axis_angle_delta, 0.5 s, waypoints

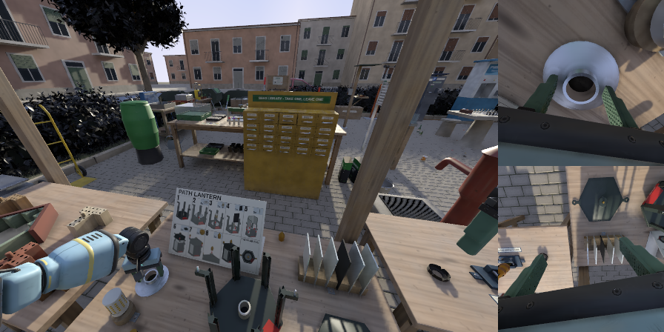R 334 -395 1204, 0 -1 -100, 0 100 -1, 110. L 512 404 748, 0 0 -100, -29 96 -1, 68. Base. Camera 149 3 1433, 88 3 -47, 4 -100 0

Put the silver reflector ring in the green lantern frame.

left position: 0.1 0.0 -0.4; rotation: 0.50 -0.82 -0.28 0.1; gripper: 4.4
base: 0.0 0.0 0.0
